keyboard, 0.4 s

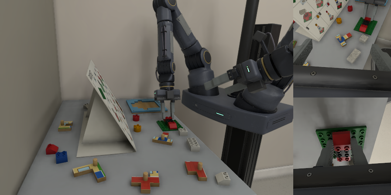R 110 332 856, 7 94 -33, 97 1 23, 31. L 222 130 579, -63 53 56, 75 24 62, 110. Base. Camera 367, 1 28 96, 100 -4 0

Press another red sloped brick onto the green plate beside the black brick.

R> f5 w1 x31
